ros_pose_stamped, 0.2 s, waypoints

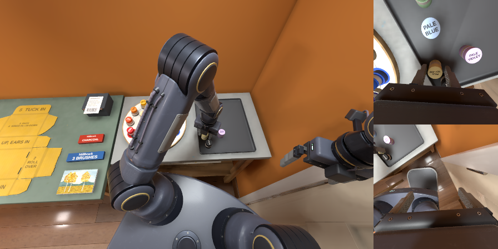R 262 -229 313, 0 0 -100, 0 -100 0, 110. L 412 79 36, 0 0 -100, -6 -100 0, 44. Base. Head 22 58. Camera 36 25 729, 49 20 -85, 38 -93 0
right_pose: {position: {x: 0.2618, y: -0.2292, z: 0.3133}, orientation: {x: -1.000, y: 0.000, z: 0.001, w: 0.001}}
right_gripper: {position: 0.1100}
left_pose: {position: {x: 0.4121, y: 0.0788, z: 0.0356}, orientation: {x: -1.000, y: 0.029, z: 0.000, w: 0.001}}
left_gripper: {position: 0.0436}
base: {forward: 0.0000, left: 0.0000, turn_left: 0.000}
head: {pan: 0.386, tilt: 1.015}

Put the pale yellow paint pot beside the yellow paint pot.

right_pose: {position: {x: 0.2614, y: -0.2291, z: 0.3133}, orientation: {x: -1.000, y: 0.000, z: 0.000, w: 0.001}}
left_pose: {position: {x: 0.4127, y: 0.0791, z: 0.0334}, orientation: {x: -1.000, y: 0.027, z: 0.001, w: 0.001}}
left_gripper: {position: 0.0226}
base: {forward: -0.0002, left: 0.0000, turn_left: 0.000}
head: {pan: 0.385, tilt: 1.014}
